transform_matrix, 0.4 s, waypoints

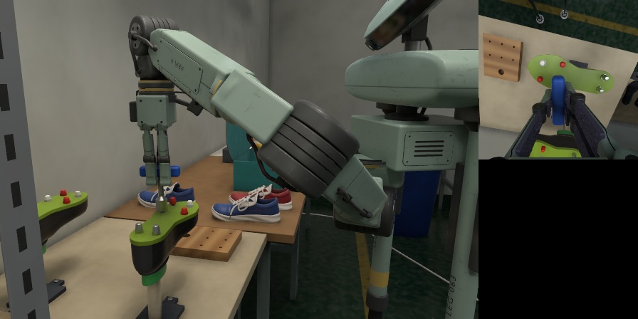R 632 -9 250, 0 0 -100, 16 99 0, 16. Camera 568 680 420, -12 -97 -21, -99 12 0
matrix: -0.986 0.164 0.001 0.632 0.164 0.986 0.000 -0.009 -0.001 0.000 -1.000 0.250; gripper: 0.016

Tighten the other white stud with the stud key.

matrix: -0.877 -0.480 -0.001 0.632 -0.480 0.877 0.000 -0.009 0.001 0.001 -1.000 0.255; gripper: 0.000
